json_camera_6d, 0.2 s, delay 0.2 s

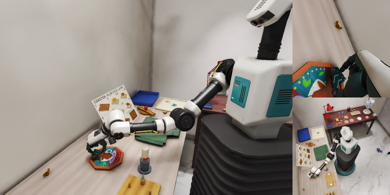R -251 273 803, -7 82 56, -98 3 -17, 25, tips 15 19 124, 15 74 125, 7 44 64, -11 42 57, -22 41 52. Base. Camera 588, 4 -94 -34
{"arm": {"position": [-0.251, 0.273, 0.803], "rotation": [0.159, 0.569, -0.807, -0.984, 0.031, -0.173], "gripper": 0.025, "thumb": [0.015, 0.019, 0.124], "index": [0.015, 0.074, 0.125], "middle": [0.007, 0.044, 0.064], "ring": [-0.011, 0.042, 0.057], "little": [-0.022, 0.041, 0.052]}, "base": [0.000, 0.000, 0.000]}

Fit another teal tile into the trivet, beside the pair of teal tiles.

{"arm": {"position": [-0.252, 0.279, 0.805], "rotation": [0.156, 0.569, -0.808, -0.985, 0.023, -0.174], "gripper": 0.011, "thumb": [0.016, 0.026, 0.123], "index": [0.016, 0.068, 0.124], "middle": [0.007, 0.044, 0.064], "ring": [-0.011, 0.043, 0.057], "little": [-0.021, 0.040, 0.053]}, "base": [0.000, 0.000, 0.000]}
